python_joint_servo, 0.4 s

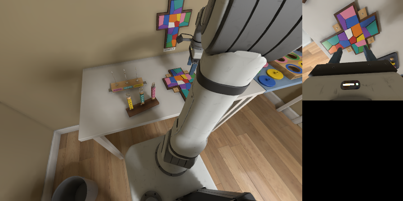R joints 33 3 114 0 63 -101, 401 -221 117, 1 0 -100, 93 -38 1, 67. Torso joints 307. Camera -8 128 527, 54 -18 -82, -31 -95 0
arm.servo_j([0.578, 0.051, 1.991, 0.005, 1.093, -1.764])
arm.gripper.move(0.067)
torso.move(0.307)

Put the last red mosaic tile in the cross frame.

arm.servo_j([0.577, 0.044, 1.966, 0.002, 1.133, -1.761])
arm.gripper.move(0.110)
